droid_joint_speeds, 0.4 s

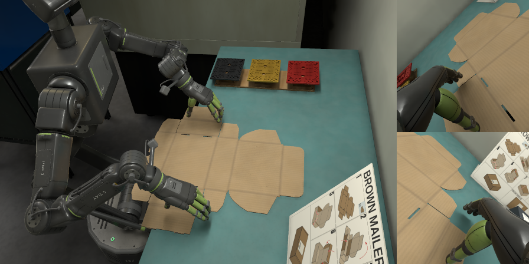R joints -10 57 25 122 53 -82 21, 399 -431 899, 1 1 -100, 99 -12 1, 96, tips 15 -12 123, 21 106 124, 4 104 126, -13 107 122, -28 104 102. L joints 60 13 -67 112 32 -97 62, 437 -52 902, 0 -2 -100, -95 30 -1, 96, tips 15 12 123, 21 -106 124, 4 -104 126, -13 -107 122, -28 -104 102. Torso joints 375. Base. Camera 539 -938 1690, -10 71 -69, 99 4 -11

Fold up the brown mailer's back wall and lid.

[0.12, -0.01, -0.06, -0.39, 0.30, 0.44, -0.68, 0.00, 0.000, 0.000, 0.000, 0.000, 0.000, 0.000, 0.000, 0.000, 0.000, 0.000, 0.000, 0.000, 0.000, 0.000, 0.000, -0.01, -0.35, -0.30, 0.06, -0.26, 0.13, 0.07, 0.00, 0.000, 0.000, 0.000, 0.000, 0.000, 0.000, 0.000, 0.000, 0.000, 0.000, 0.000, 0.000, 0.000, 0.000, 0.000, 0.001, 0.000, 0.000, 0.000]
